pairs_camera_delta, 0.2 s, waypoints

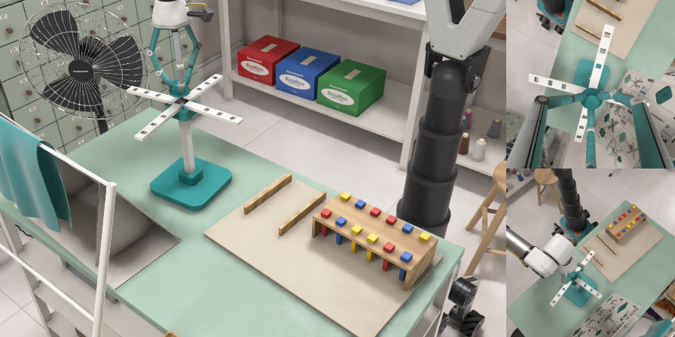R -168 -194 1254, 3 79 61, -71 44 -54, 25, tips 0 -16 199, 16 10 199, -17 11 199. Base. Camera 907, -2 -79 -61

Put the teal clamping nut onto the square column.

position x=+2 y=+5 z=+4 rotation rx=-0.3 ry=+0.7 rz=-0.9 grip=-15 thumb thumb_x=+0 thumb_y=+14 thumb_z=-4 index index_x=-19 index_y=-11 index_z=-7 middle middle_x=+18 middle_y=-11 middle_z=-7 | base forward=+0 left=+0 turn_left=+0.0
